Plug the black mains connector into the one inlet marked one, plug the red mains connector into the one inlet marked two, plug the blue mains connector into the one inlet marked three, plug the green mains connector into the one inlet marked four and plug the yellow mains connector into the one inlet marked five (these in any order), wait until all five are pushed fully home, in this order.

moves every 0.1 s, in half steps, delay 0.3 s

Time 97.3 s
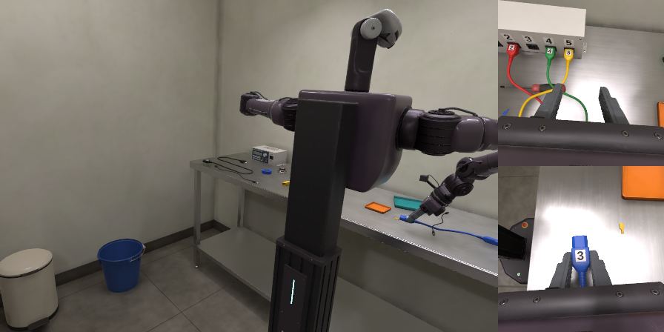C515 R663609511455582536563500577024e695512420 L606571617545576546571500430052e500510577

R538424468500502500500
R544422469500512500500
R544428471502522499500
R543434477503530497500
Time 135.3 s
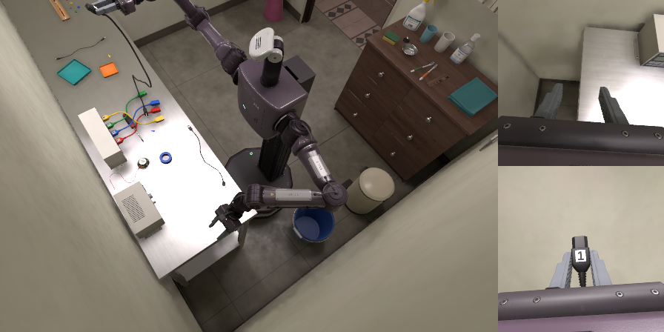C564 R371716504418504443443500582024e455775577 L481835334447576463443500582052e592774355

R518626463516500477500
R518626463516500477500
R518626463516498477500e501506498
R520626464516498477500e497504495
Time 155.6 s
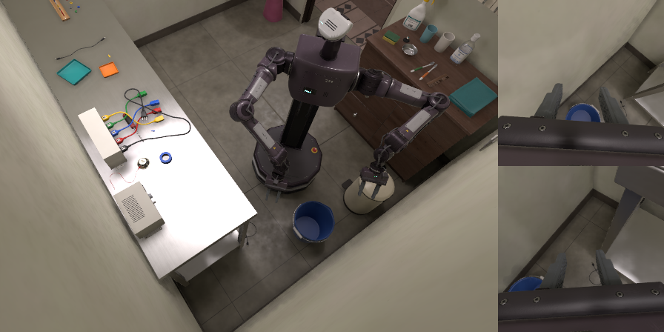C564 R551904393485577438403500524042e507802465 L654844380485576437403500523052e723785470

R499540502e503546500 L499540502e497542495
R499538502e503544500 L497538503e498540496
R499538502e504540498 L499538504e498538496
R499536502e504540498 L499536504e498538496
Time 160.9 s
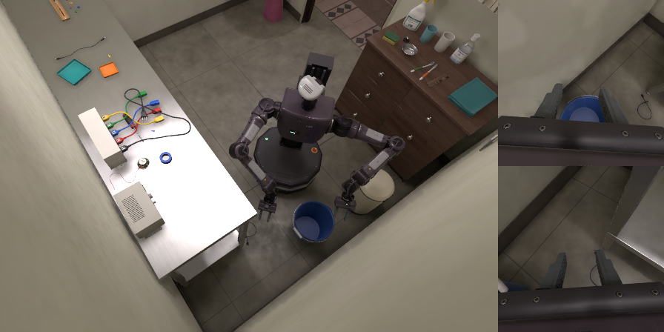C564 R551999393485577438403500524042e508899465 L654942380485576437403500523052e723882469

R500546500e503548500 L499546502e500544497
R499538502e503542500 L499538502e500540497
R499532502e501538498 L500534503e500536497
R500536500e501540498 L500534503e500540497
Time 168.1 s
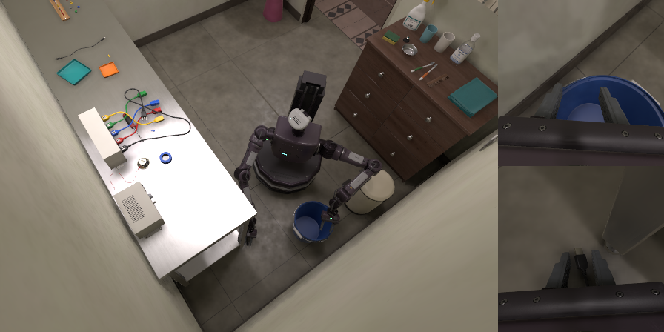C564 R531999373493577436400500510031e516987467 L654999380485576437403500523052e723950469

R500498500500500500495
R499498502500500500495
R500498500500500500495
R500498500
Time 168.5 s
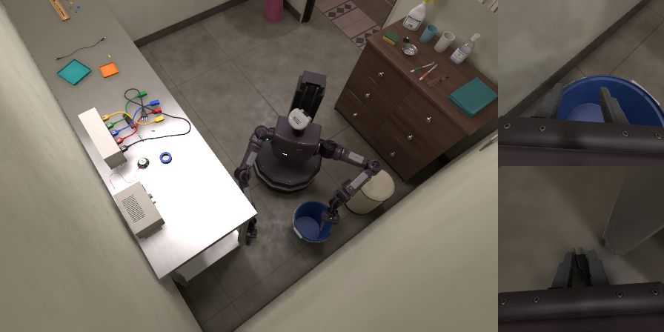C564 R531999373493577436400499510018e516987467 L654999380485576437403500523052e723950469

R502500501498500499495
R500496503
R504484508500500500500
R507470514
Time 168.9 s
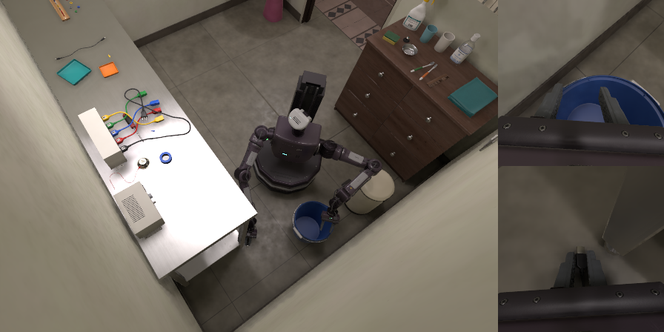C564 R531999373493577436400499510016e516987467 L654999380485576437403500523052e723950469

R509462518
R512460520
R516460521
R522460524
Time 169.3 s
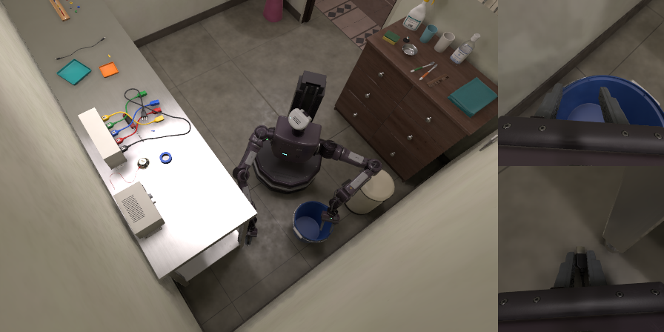C564 R532999375493577436400500510016e511982468 L654999380485576437403500523052e723950469

R530460530
R536458535
R545458540
R549458541e489476501
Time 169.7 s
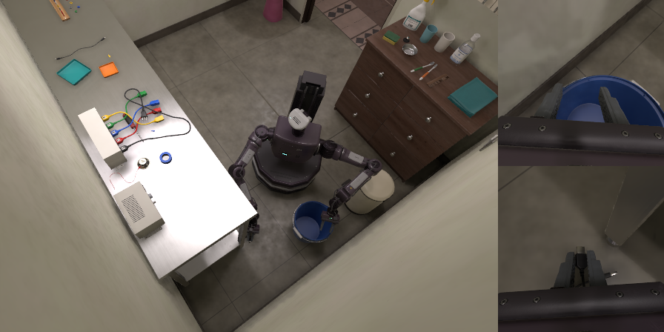C564 R536999380493577436400500510016e504975469 L654999380485576437403500523052e723950469

R548462543
R542464537
R529474527
R517484514
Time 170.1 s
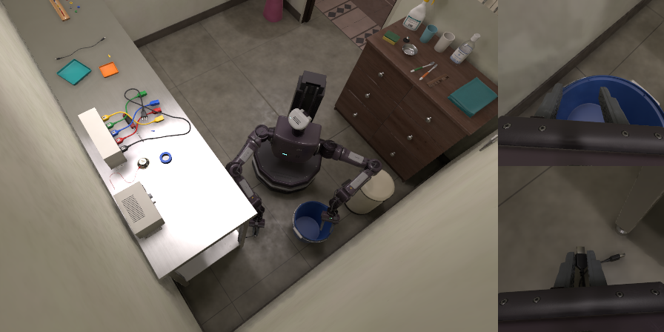C564 R546999389494576436400500510016e501970470 L654999380485576437403500523052e723950469

R509494508
R503498503
hold
hold
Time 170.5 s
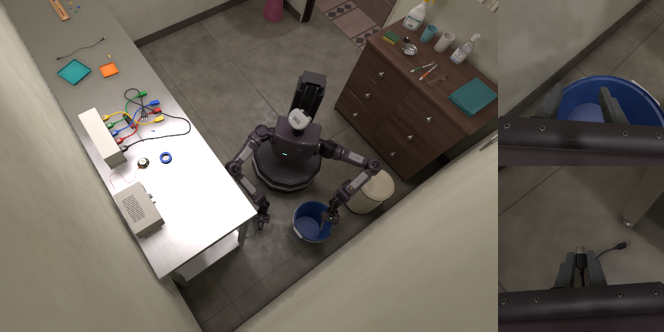C564 R552999394493577436400500510016e500969470 L654999380485576437403500523052e723950469

hold
hold
R500496500 L502496501
R500490500e501492498 L502490501e498494499
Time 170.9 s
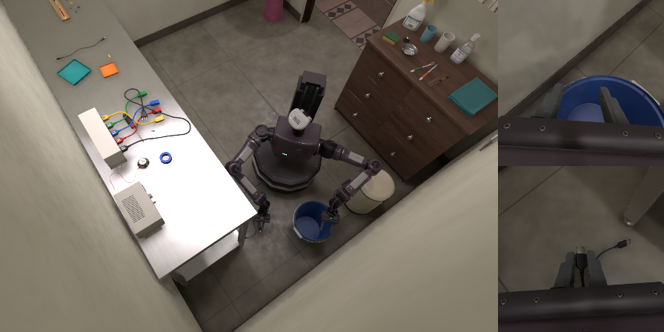C564 R552999394493577436400500510016e500969470 L654999380485576437403500523052e723950469

R500482500e501484498 L499484502e500486497
R500478500e501478498 L499478502e498478496
R499474502e501474498 L499472502e498472496
R499466502e500468500 L500464500e498466496
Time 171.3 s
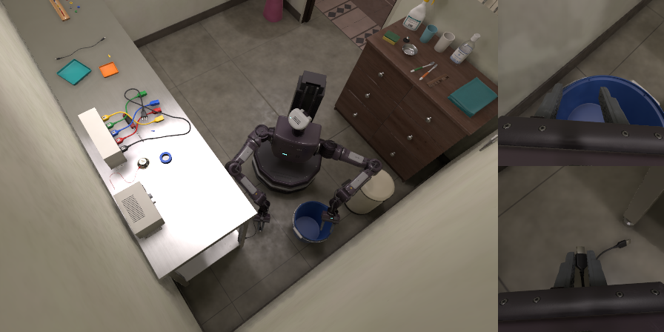C564 R552999394493577436400500510016e500967470 L654999380485576437403500523052e723949469

R500458500e500462500 L499458502e500462497
R500454500e500458500 L499452502e500458497
R500450500e500456500 L499450502e500454497
R500448500e499454502 L500446500e500454497
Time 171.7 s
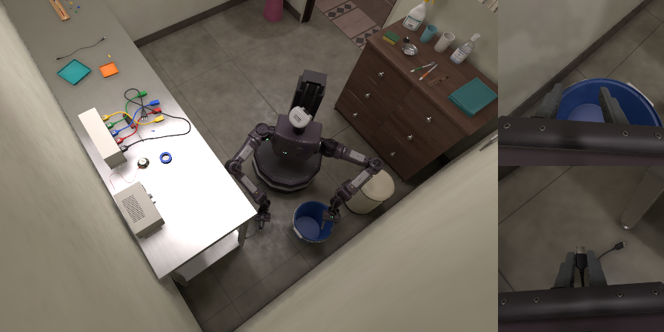C564 R552999394493577436400500510016e500960470 L654999380485576437403500523052e723942469

R500450500e500456500 L500450500e500454497
R499454502e501456498 L499454502e500454497
R500454503e501456498 L499454502e498454496
R502454501e501460498 L499454502e500458497
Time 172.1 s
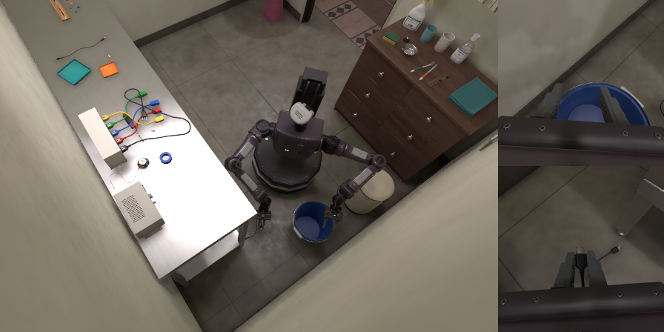C564 R552999394493577436400500510016e500950470 L654992380485576437403500523052e723932469

R500458500e501462498 L500458503e500460497
R500462500e501464498 L500462503e500462497
R500464500e503466500 L500462500e498464496
R500460500e501462498 L500458500e498460496
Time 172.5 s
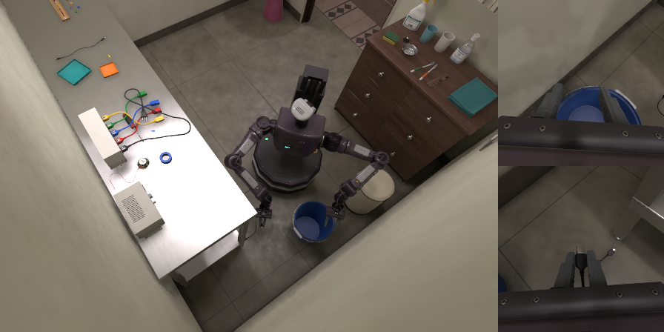C564 R552999394493577436400500510016e500940470 L654982380485576437403500523052e723922469

R499462502e501464498 L499462502e498460496
R499466502e500468500 L499464502e498466496
R499464502e502468501 L499466502e500466497
R500456500e501460498 L499458502e500460497
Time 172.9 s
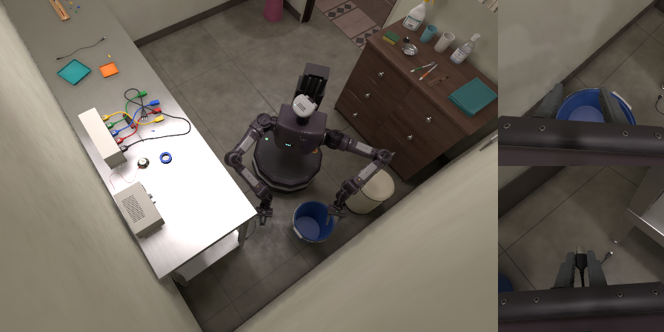C564 R552999394494577436400500510016e500932470 L654974380485576437403500523052e723914469

R500456500e501460498 L499456502e498458496
R500464500e503464500 L499460502e498460496
R499462502e503462500 L500460503e500458497
R499454502e501456498 L502454501e500456497
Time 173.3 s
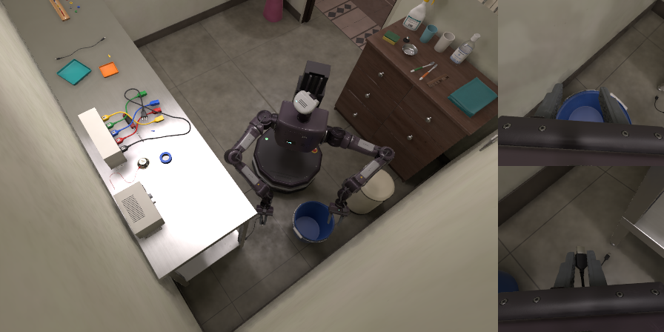C564 R552999394493577436400500510016e500924470 L654966380485576437403500523052e723906469

R499454502e500458500 L500454500e498458496
R499456502e500460500 L499456502e498456496
R500458500e501460498 L499456502e498456496
R502458501e501462498 L499456502e498460496
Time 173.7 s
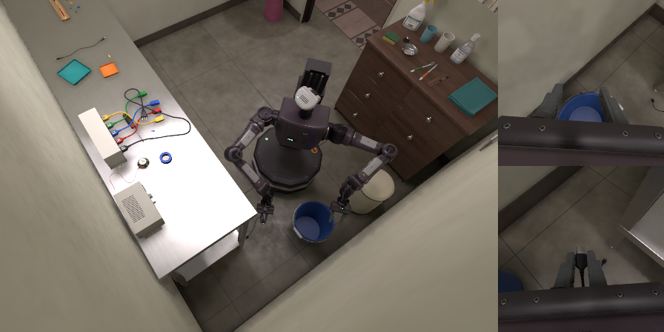C564 R552999394493577436400500510016e500915470 L654957380485576437403500523052e723897470

R502460501e501464498 L499460502e498462496
R499464502e503466500 L499464502e498464496
R499458502e501460498 L499458502e498460496
R500460500e501462498 L500460503e498460496
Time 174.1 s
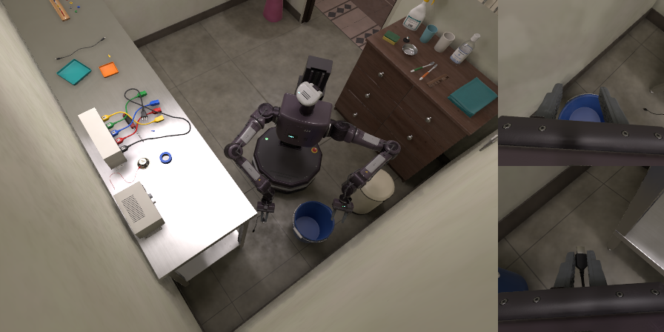C564 R552999394494577436400500510016e500906470 L654948380485576437403500523052e723888469

R500462500e501464498 L499460502e498462496
R499464502e503466500 L499462502e498462496
R499456502e500460500 L499456502e498458496
R499456502e501460498 L500456503e498458496
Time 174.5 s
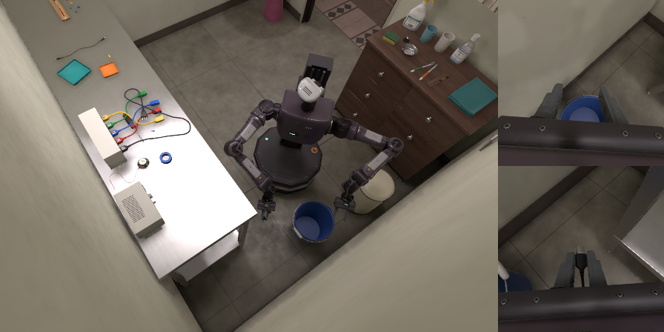C564 R552997394493577436400500510016e500898470 L654940380485576437403500523052e723879469

R499462502e501464498 L499462502e498462496
R499466502e503468500 L499466502e498464496
R500460500e503462500 L499460502e498460496
R500454500e501458498 L500452503e498456496
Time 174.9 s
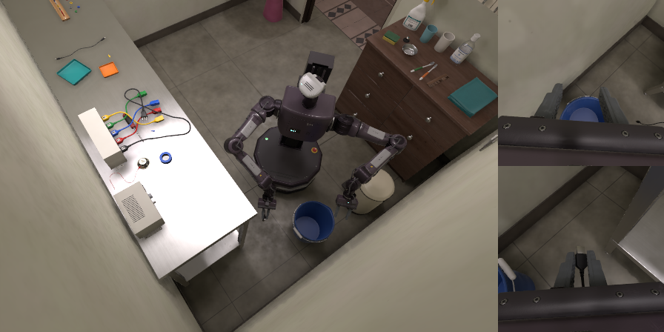C564 R552988394493577436400500510016e500889470 L654931380485576437403500523052e723871469

R500458503e501460498 L500456503e498458496
R500462503e501464498 L499460502e498460496
R499462502e501464498 L499462502e498462496
R499464502e501466498 L499462502e498464496
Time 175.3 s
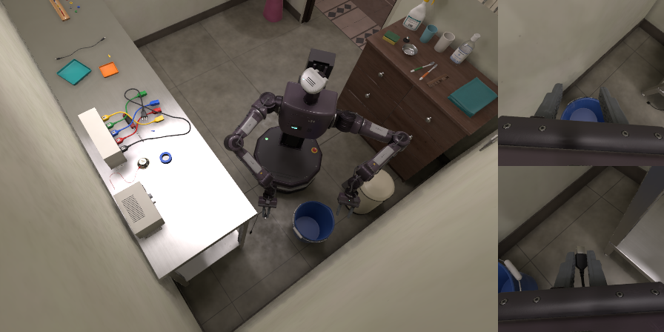C564 R552979394494577436400500510016e500880470 L654922380485576437403500523052e723862470

R499468502e503468500 L499468502e498466496
R499474502e507470498 L499474502e498464496
R500480500e505478497 L500482503e500472497
R499488502e501490498 L499488502e500486497
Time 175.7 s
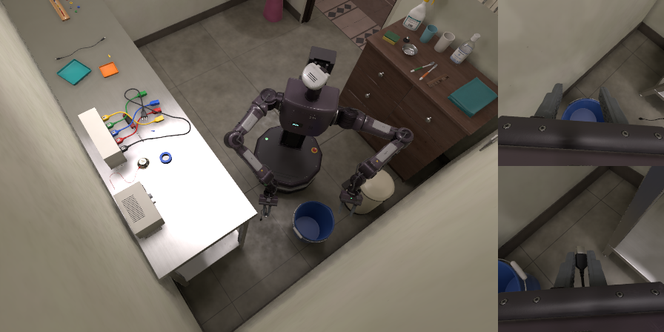C564 R552971394494577436400500510016e500872470 L654914380485576437403500523052e723854470

R499494502 L499492502
hold
hold
hold
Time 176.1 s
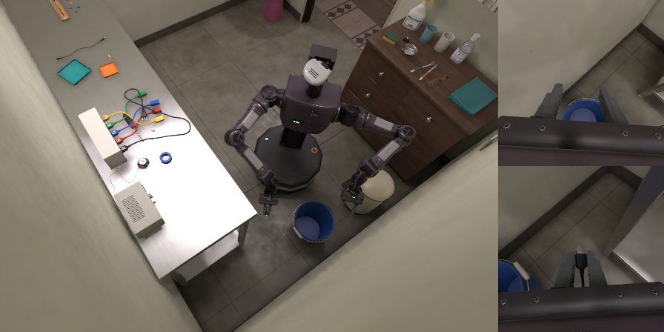C564 R552968394493577436400500510016e500869470 L654911380485576437403500523052e723850470

hold
R499494502 L499494502
R499486502e501490498 L499486502e498488496
R499478502e503480500 L499478502e498478496
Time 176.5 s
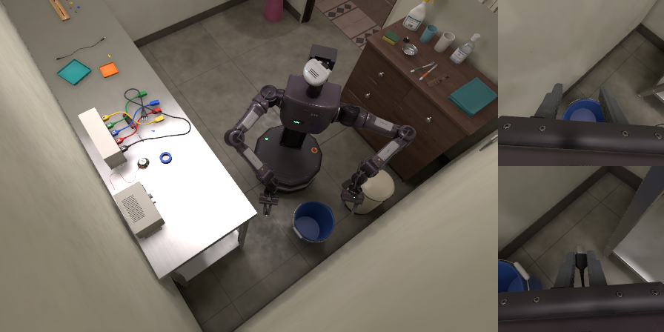C564 R552968394493577436400500510016e500869470 L654911380485576437403500523052e723850470

R499472502e503472500 L497470503e498470496
R499466502e503468497 L500466503e498462496
R500458503e498464499 L500458503e498462496
R500450503e497460500 L499448502e498462496
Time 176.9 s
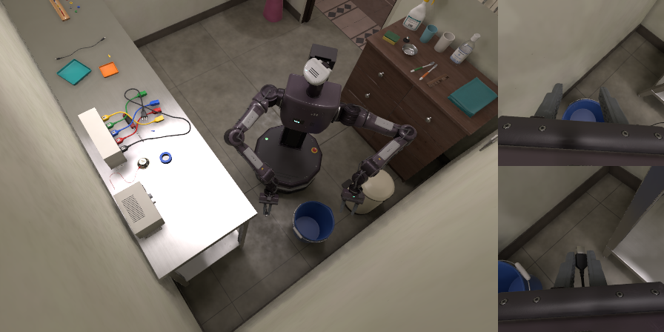C564 R552965394493577436400500510016e500865470 L654908380485576437403500523052e723846469

R499454502e500460500 L497454503e498460496
R499456502e501460498 L499454502e497458495
R500460500e501464498 L500460503e498462496
R499464502e503468500 L499464502e498464496
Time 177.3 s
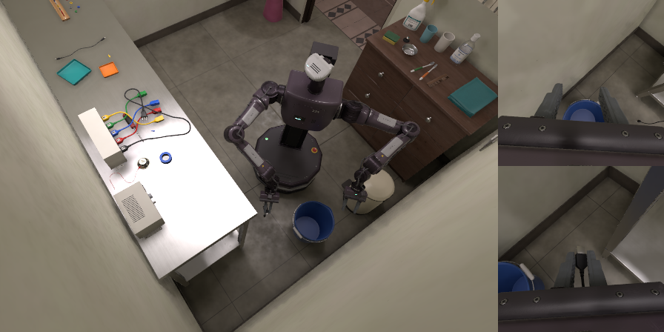C564 R552955394494577436400500510016e500856470 L654898380485576437403500523052e723838470

R499460502e503462500 L499460502e498458496
R499454502e501456498 L499454502e498454496
R500454503e501458498 L499454504e498456496
R500458503e501462498 L499458504e498458496
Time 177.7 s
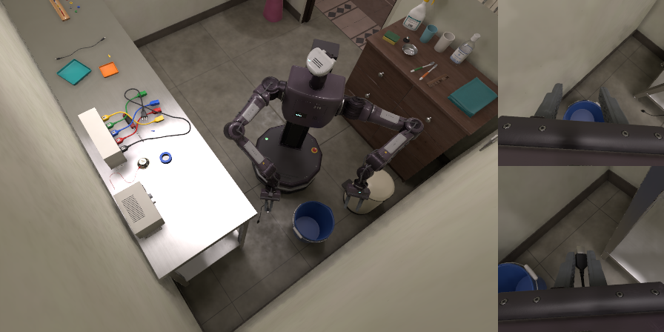C564 R552947394493577436400500510016e500848470 L654890380485576437403500523052e723830470

R499460502e501464498 L499460502e497462495
R499466502e504466498 L499464502e497466495
R499462502e503464500 L499460502e498462496
R499454502e501458498 L499454502e498454496
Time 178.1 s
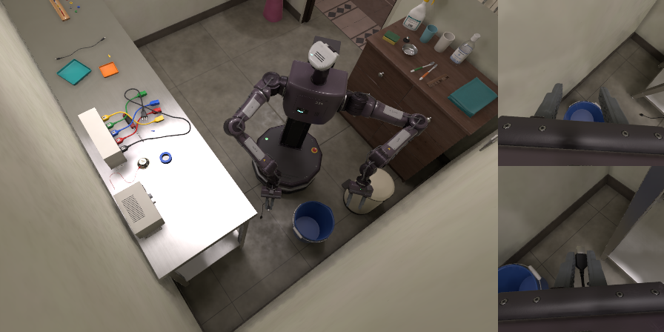C564 R552938394493577436400500510016e500839470 L654881380485576437403500523052e723821470

R499458502e503462497 L500458503e498458496
R499466502e504468498 L497466503e498466496
R499462502e503464500 L497462503e497462495
R499456502e501458498 L499456502e498454496
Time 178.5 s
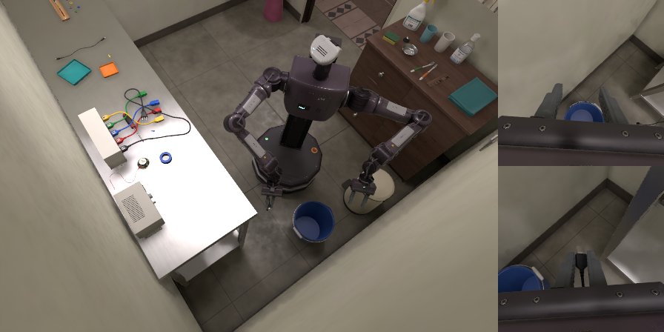C564 R552929394493577436400500510016e500830470 L654872380485576437403500523052e723812470

R500458503e501460498 L500456503e498456496
R500458503e501462498 L500456503e498458496
R499460502e501462498 L499460502e497460495
R499460502e501462498 L497458503e497462495
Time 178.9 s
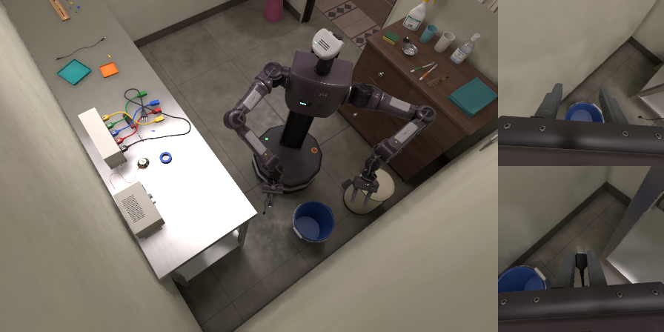C564 R552921394493577436400500510016e500821470 L654864380485576437403500523052e723803470

R499462502e503464500 L497460503e497462495
R499458502e503462500 L499458502e497458495
R499456502e501458498 L500456503e497454495
R499456502e501460498 L499456504e498458496
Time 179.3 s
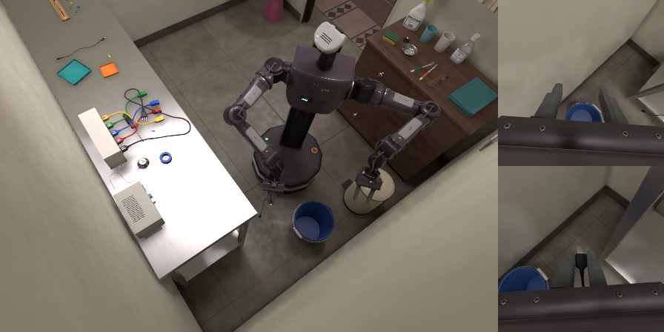C564 R552912394494577436400500510016e500813470 L654855380485576437403500523052e723795470

R499460504e501462498 L497458503e497460495
R497462503e501464498 L499464502e497462495
R499464502e503466500 L499464502e497464495
R499462502e504464498 L497462503e497460495
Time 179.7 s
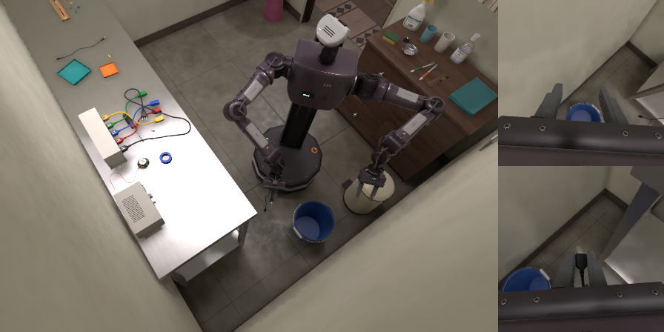C564 R552903394493577436400500510016e500804470 L654846380485576437403500523052e723786470

R499464502e505464497 L499464504e497458495
R500472503e505470497 L499470502e498464496
R500480503e504480498 L499478502e497474495
R499490502e504490498 L500488503e497486495
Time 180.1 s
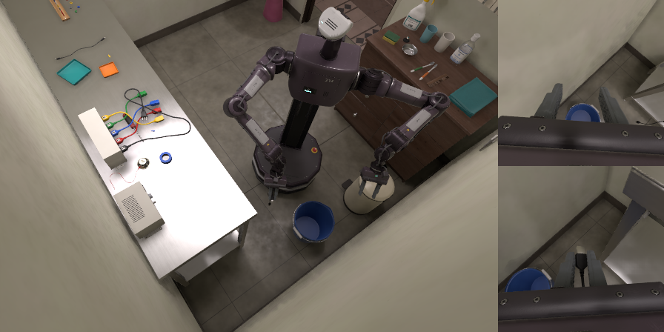C564 R552895394493577436400500510016e500796470 L654838380485576437403500523052e723777470

R497496503
L497496503
L497496503
hold
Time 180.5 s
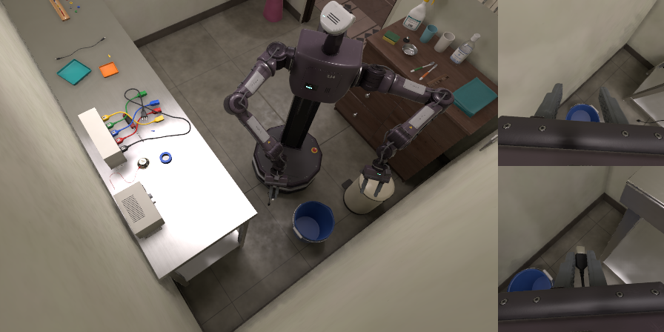C564 R552892394493577436400500510016e500793470 L654835380485576437403500523052e723774470

hold
hold
hold
hold
